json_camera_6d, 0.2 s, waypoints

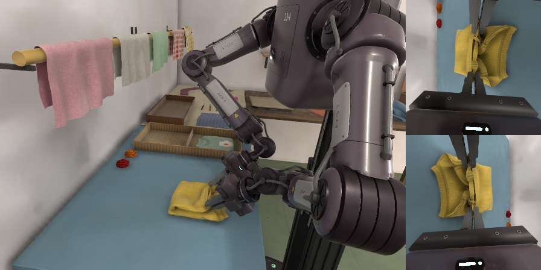R 36 166 869, -78 61 13, -62 -75 -23, 3. L 23 208 769, -72 43 54, 62 75 23, 5. Base. Camera 547, 6 -91 -40
{"right": {"position": [0.036, 0.166, 0.869], "rotation": [0.040, 0.262, -0.964, -0.623, -0.748, -0.229], "gripper": 0.003}, "left": {"position": [0.023, 0.208, 0.769], "rotation": [0.306, -0.502, 0.809, 0.622, 0.748, 0.229], "gripper": 0.005}, "base": [0.000, 0.000, 0.000]}

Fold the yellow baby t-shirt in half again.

{"right": {"position": [0.036, 0.165, 0.870], "rotation": [0.040, 0.262, -0.964, -0.622, -0.749, -0.229], "gripper": 0.000}, "left": {"position": [0.022, 0.208, 0.770], "rotation": [0.305, -0.502, 0.809, 0.622, 0.748, 0.229], "gripper": 0.007}, "base": [0.000, 0.000, 0.001]}
